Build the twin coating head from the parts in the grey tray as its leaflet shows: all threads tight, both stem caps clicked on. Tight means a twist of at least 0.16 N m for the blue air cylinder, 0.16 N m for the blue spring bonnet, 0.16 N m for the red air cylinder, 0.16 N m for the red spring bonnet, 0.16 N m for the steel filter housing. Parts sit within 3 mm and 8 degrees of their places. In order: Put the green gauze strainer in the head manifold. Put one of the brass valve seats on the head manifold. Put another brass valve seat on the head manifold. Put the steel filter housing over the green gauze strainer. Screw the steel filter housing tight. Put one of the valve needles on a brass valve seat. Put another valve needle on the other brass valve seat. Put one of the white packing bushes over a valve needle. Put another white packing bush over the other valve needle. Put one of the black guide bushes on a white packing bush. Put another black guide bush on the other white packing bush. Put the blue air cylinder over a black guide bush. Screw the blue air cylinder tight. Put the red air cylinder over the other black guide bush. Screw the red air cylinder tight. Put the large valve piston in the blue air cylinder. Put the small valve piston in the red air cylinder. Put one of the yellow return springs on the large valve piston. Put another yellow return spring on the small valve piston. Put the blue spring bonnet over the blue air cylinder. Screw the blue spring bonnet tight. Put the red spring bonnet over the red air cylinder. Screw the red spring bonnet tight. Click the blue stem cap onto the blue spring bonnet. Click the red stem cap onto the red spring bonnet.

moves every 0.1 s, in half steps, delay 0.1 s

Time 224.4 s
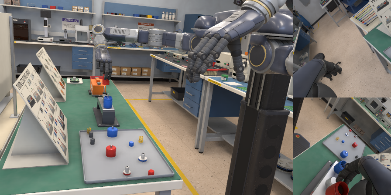C515 R455564581500600499540499408026t515525624i524565625m506566625r490543556l478542551e517512606 L538521388500600500597500526096t515512623i521394624m504394625r487393622l472396602e622518378

R496506513
R501500504502498502500
hold
hold
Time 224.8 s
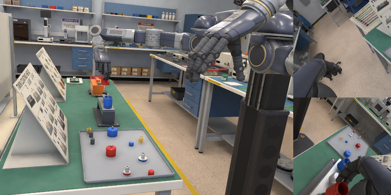C515 R453565583500600500543500410026t515525624i524565625m506566625r490543556l478542551e513513602 L538521388500600500597500526096t515512623i521394624m504394625r487393622l472396602e622518378

hold
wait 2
R504500499
hold
hold
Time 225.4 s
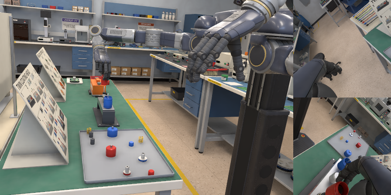C515 R453565583500600500543500410026t515525624i524565625m506566625r490543556l478542551e513513602 L538521388500600500597500526096t515512623i521394624m504394625r487393622l472396602e622518378

R504506497
R504516497
R502524500
R502526500
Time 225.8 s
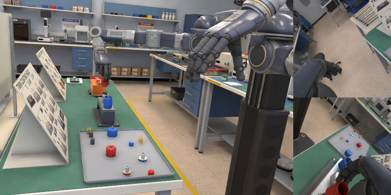C515 R454568583500600500543500410026t515525624i524565625m506566625r490543556l478542551e514514602 L538521388500600500597500526096t515512623i521394624m504394625r487393622l472396602e622518378

R502528500
R504530499
R502532500
R502530500
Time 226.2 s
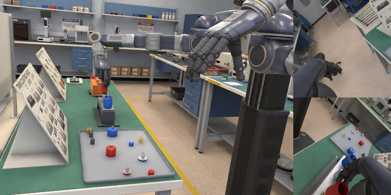C515 R454575583500600500543500410026t515525624i524565625m506566625r490543556l478542551e513517602 L538521388500600500597500526096t515512623i521394624m504394625r487393622l472396602e622518378

R502530500
R502528502
R502522500i498492497m501494498
R502514500
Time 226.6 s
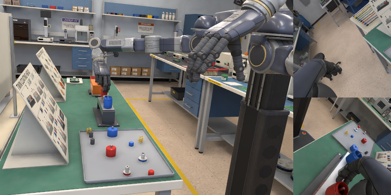C515 R454581583500600500543500410026t515525624i524565625m506566625r490543556l478542551e513521601 L538521388500600500597500526096t515512623i521394624m504394625r487393622l472396602e622518378

Re495498497
hold
R502500500
hold
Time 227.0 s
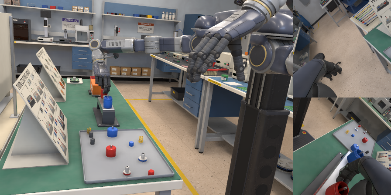C515 R454583583500600500543500410026t515525624i523565625m507566625r490543556l478542551e513521601 L538521388500600500597500526096t515512623i521394624m504394625r487393622l472396602e622518378

R502500500500504500500
R502500500500522500500
R502500500500546500500
R502500500500574500500e570508555
R502500500500594500500
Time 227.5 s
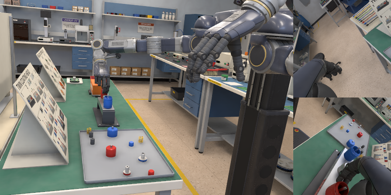C515 R454583583500600501527501404026t515525624i523565625m507566625r490543556l478542551e517522605 L538521388500600500597500526096t515512623i521394624m504394625r487393622l472396602e622518378

R502500500498604502500e600502560
R502500500498606502500i499493499m500495499
R502500500500602500500e583480536
R502500500500594500500e557446525
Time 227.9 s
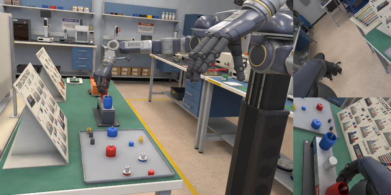C515 R454583583500600501455501411026t514525624i523565625m507566625r490543556l478542551e538522618 L538521388500600500597500526096t515512623i521394624m504394625r487393622l472396602e622518378

R502502500498580500500e533428515
R502502500500566500500t504515496m500494498
R502502500500556500500
R504502501502552500500e479412481
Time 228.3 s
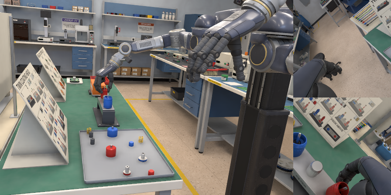C515 R453583583500600500412500453026t513525624i524565625m507566626r490543556l478542551e546509621 L538521388500600500596500526096t515512623i521394624m504394625r487393622l472396602e622517378

R504502501502552500500e472420476
R504502499502550500500e477454482
R504502499500548500500
R504502499500548498500t505513497m499492498
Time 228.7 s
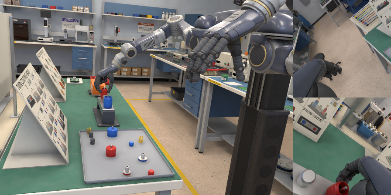C515 R453583583500600500401500490025t513526624i524565626m507567626r490543556l478542551e542495618 L537521388500600500597500526096t515512623i521394624m504394625r487393622l472396602e622518378

R504502499502556498500
R502502500504576497500e455516485
R502502500502592500500
R502502500502600500500t504512497i498491497m500492497e423522465
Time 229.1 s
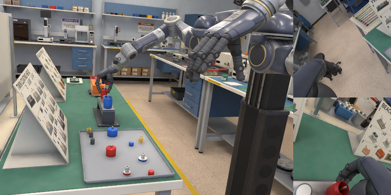C515 R454583583500600499406500534025t514527624i524566626m506567626r490543556l478542551e536496616 L538521388500600500597500526096t515512623i521394624m504394625r487393622l472396602e622518378

R502502500502606498500
R502502500502608498500e414528446
R502500500502608498500
R502500500502606498500e427536440
